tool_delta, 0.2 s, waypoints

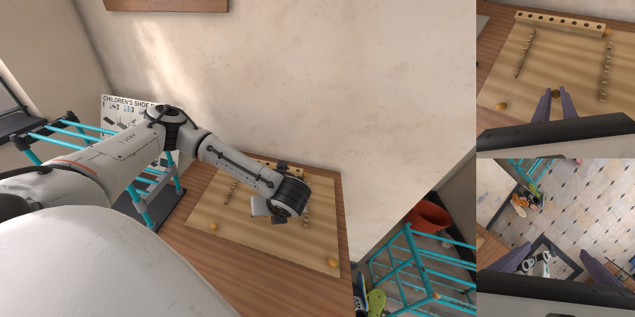R 470 308 -179, 0 100 0, 26 0 -97, 128. L 91 511 348, -3 88 47, 100 0 8, 22. Base. Head 40 40. Camera 574, 0 64 77, 100 0 0

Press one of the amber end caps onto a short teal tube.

R500500500500500500500 L528493462500500499478 B500500500 E499500
